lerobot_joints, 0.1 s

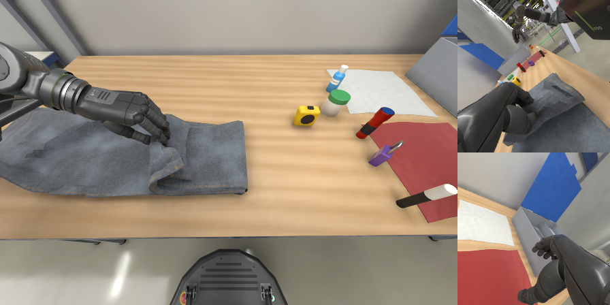R joints 135 97 -70 123 63 -103 49, 399 -527 202, 24 -20 -95, 73 -61 31, 78, tips 15 0 124, 21 93 126, 4 93 125, -13 93 122, -27 92 108. L joints 100 67 -66 114 133 -65 -46, 437 159 82, 0 -32 -95, 0 95 -32, 0, tips 18 -49 120, 21 -64 127, 3 -57 126, -12 -52 121, -27 -53 109. Torso joints 101. Base. Head 0 38. Camera 229 -1 349, 56 0 -83, 0 -100 0
{"right_j1.pos": 135.5, "right_j2.pos": 97.1, "right_j3.pos": -70.0, "right_j4.pos": 122.9, "right_j5.pos": 63.1, "right_j6.pos": -102.6, "right_j7.pos": 48.9, "right_grip.pos": 82, "right_thumb_x.pos": 14.6, "right_thumb_y.pos": -0.2, "right_thumb_z.pos": 124.5, "right_index_x.pos": 21.2, "right_index_y.pos": 93.3, "right_index_z.pos": 125.5, "right_middle_x.pos": 4.0, "right_middle_y.pos": 92.9, "right_middle_z.pos": 125.4, "right_ring_x.pos": -12.7, "right_ring_y.pos": 93.3, "right_ring_z.pos": 122.0, "right_little_x.pos": -26.9, "right_little_y.pos": 92.2, "right_little_z.pos": 108.0, "left_j1.pos": 100.2, "left_j2.pos": 67.5, "left_j3.pos": -66.1, "left_j4.pos": 114.5, "left_j5.pos": 132.8, "left_j6.pos": -65.2, "left_j7.pos": -46.2, "left_grip.pos": 0, "left_thumb_x.pos": 18.2, "left_thumb_y.pos": -48.7, "left_thumb_z.pos": 120.4, "left_index_x.pos": 20.5, "left_index_y.pos": -63.6, "left_index_z.pos": 126.9, "left_middle_x.pos": 3.2, "left_middle_y.pos": -57.5, "left_middle_z.pos": 125.7, "left_ring_x.pos": -12.5, "left_ring_y.pos": -51.7, "left_ring_z.pos": 121.4, "left_little_x.pos": -27.2, "left_little_y.pos": -53.4, "left_little_z.pos": 109.1, "t1.pos": 100.9, "forward.pos": 0.0, "left.pos": 0.0, "turn_left.pos": 0.0, "pan.pos": 0.1, "tilt.pos": 38.1}

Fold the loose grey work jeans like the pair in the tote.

{"right_j1.pos": 135.5, "right_j2.pos": 97.1, "right_j3.pos": -70.0, "right_j4.pos": 122.9, "right_j5.pos": 63.0, "right_j6.pos": -102.6, "right_j7.pos": 48.9, "right_grip.pos": 82, "right_thumb_x.pos": 14.6, "right_thumb_y.pos": -0.1, "right_thumb_z.pos": 124.5, "right_index_x.pos": 21.2, "right_index_y.pos": 93.5, "right_index_z.pos": 125.5, "right_middle_x.pos": 4.1, "right_middle_y.pos": 93.1, "right_middle_z.pos": 125.4, "right_ring_x.pos": -12.7, "right_ring_y.pos": 93.5, "right_ring_z.pos": 122.0, "right_little_x.pos": -27.5, "right_little_y.pos": 95.0, "right_little_z.pos": 106.8, "left_j1.pos": 96.8, "left_j2.pos": 70.0, "left_j3.pos": -66.1, "left_j4.pos": 114.7, "left_j5.pos": 133.2, "left_j6.pos": -64.3, "left_j7.pos": -50.1, "left_grip.pos": 0, "left_thumb_x.pos": 22.5, "left_thumb_y.pos": -82.9, "left_thumb_z.pos": 96.1, "left_index_x.pos": 19.6, "left_index_y.pos": -30.4, "left_index_z.pos": 111.5, "left_middle_x.pos": 5.1, "left_middle_y.pos": -43.6, "left_middle_z.pos": 118.1, "left_ring_x.pos": -12.4, "left_ring_y.pos": -51.3, "left_ring_z.pos": 121.2, "left_little_x.pos": -27.2, "left_little_y.pos": -54.1, "left_little_z.pos": 109.1, "t1.pos": 100.9, "forward.pos": 0.0, "left.pos": 0.0, "turn_left.pos": 0.0, "pan.pos": 0.2, "tilt.pos": 38.0}
